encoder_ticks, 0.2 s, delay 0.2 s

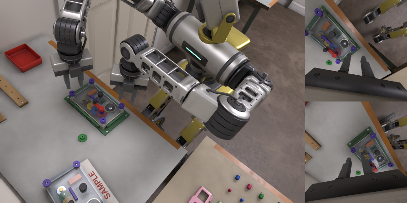R joints 126 31 -122 87 -59 81 151, 483 -170 111, 0 0 -100, -96 27 0, 29. L joints 111 10 -92 95 -70 90 -51, 373 -32 111, 0 0 -100, -70 71 0, 29. Torso joints 254. Base. Camera 719 316 737, -51 -36 -78, -74 65 18
3482,2400,655,3043,1381,2972,3761,29,3306,2159,1005,3127,1256,3075,1470,29,254,0,0,2048

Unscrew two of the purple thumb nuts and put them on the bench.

3444,2415,612,3064,1348,2903,3769,29,3253,2132,965,3123,1201,3026,1465,29,255,0,0,2048
